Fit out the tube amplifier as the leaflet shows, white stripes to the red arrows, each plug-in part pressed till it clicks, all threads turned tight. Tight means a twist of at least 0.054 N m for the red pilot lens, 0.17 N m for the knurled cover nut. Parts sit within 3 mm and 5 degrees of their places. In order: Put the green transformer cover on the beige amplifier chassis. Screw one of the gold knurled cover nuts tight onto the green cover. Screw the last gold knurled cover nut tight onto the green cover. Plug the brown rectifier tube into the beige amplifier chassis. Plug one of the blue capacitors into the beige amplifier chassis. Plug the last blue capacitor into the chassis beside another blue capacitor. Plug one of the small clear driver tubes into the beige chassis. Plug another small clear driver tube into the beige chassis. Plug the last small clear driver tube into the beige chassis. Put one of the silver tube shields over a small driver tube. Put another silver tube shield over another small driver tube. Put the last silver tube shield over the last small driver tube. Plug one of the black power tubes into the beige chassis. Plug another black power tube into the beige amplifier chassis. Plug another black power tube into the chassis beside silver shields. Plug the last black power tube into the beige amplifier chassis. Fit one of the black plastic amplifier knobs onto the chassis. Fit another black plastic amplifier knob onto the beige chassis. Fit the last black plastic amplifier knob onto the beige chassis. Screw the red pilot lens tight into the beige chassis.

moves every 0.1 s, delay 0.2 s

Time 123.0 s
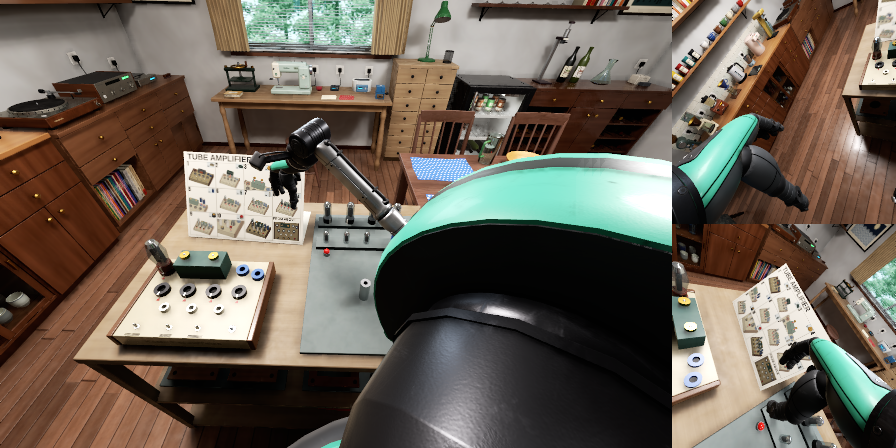C541 R476598387500600501440499580058t515511624i523583625m507584625r490541566l479539560e550587322 L375541198499600500578500437096t515512623i521394624m504394625r487393622l472396602e413564142 E450540

R552508510500504499500
R552509510500504499500
R551509510500503500500
R552510510500504500500
R552511510500504499500
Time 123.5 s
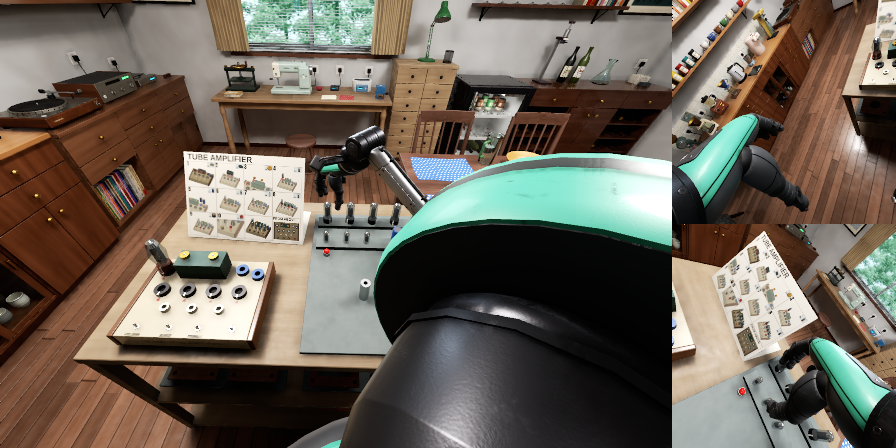C541 R501602392499600501445499584058t515511624i523583625m507584625r490541566l479539560e565589313 L375541198499600500578500437096t515512623i521394624m504394625r487393622l472396602e413564142 E450540

R551512510500504499500
R551512510500504499500
R551513510500504499500
R551514509500504499500
R551515509500503499500
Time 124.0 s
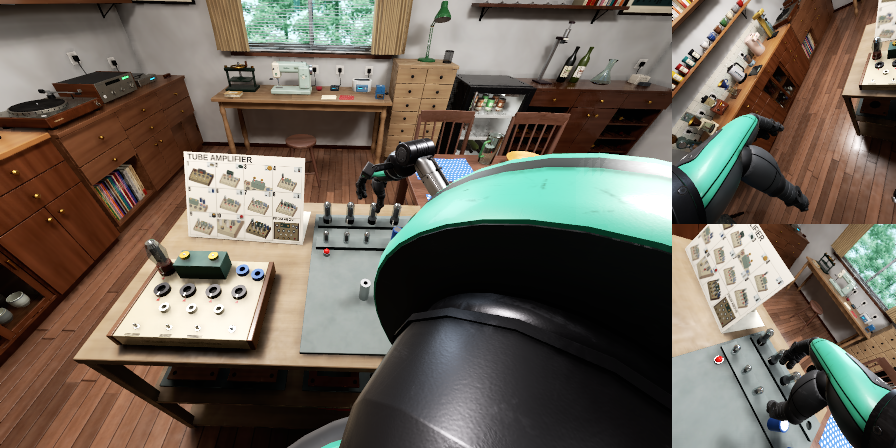C541 R532610398500600500452499588058t515511624i523583625m507584625r490541566l479539560e572590304 L375541198499600500578500437096t515512623i521394624m504394625r487393622l472396602e413564142 E450540

R550516510500503500500
R549519510500504500500
R549521509500504499500
R547524508500504499500
R543526508500504499500
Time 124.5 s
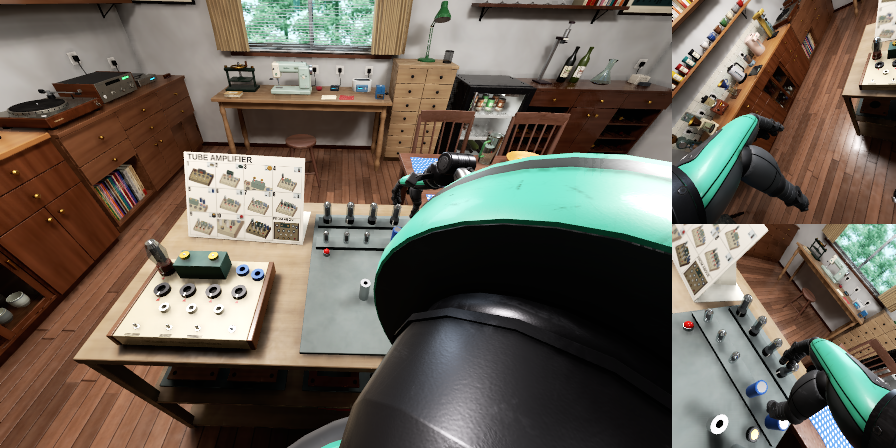C541 R557619403500600500457500590058t515511624i523583625m507584625r490541566l479539560e575589301 L375541198499600500578500437096t515512623i521394624m504394625r487393622l472396602e413564142 E450540

R535528507500504500500
R526528506
R515524503501502499500
R507519501
R503511500500501499500
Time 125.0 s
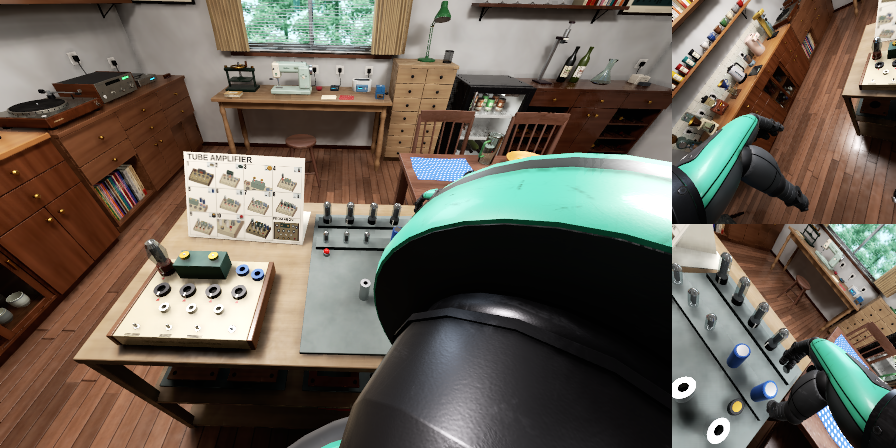C541 R573633406499600500462500593058t515511624i523583625m507584625r490541566l479539560e575588302 L375541198499600500578500437096t515512623i521394624m504394625r487393622l472396602e413564142 E450540

hold
hold
hold
hold
R499507500t500506500i500495500m500495500
R499515500
